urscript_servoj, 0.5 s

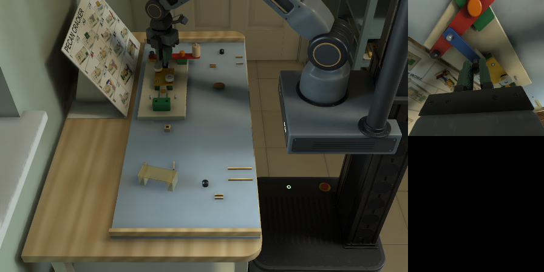R joints 21 45 82 0 53 99, 561 -189 93, 0 1 -100, -87 49 1, 16. Torso joints 518. Base. Camera 375 1151 1025, 3 -71 -70, -100 -2 -2
servoj([0.3628, 0.7882, 1.4362, 0.0055, 0.9221, 1.7222])
rq_move(213)
set_torso([0.518])
set_base([0.000, 0.000, 0.0000])

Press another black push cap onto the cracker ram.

servoj([0.3586, 0.8064, 1.4395, -0.0094, 0.8966, 1.7356])
rq_move(255)
set_base([0.000, 0.000, 0.0004])
